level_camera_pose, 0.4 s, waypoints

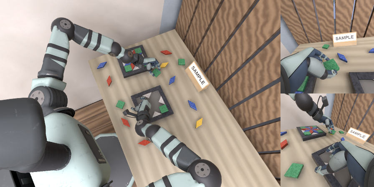R -14 835 282, -47 78 40, 64 -1 77, 40, tips 13 3 105, 12 75 105, 5 36 62, -8 34 55. L 91 832 468, 48 76 -45, -69 0 -73, 23, tips 12 -14 104, 12 -61 105, 5 -38 53, -9 -36 47. Base. Camera 906, 0 93 37, 100 0 0
R497709321453578540564499577040t500500500i500500500m500500500r500500500 L523708367548576455431500427023t500500500i500500500m500500500r500500500 B500500500

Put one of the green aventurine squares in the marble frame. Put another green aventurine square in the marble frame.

R477709323445580526542500591041 L523708346531576443412500453008t501488498i501511498
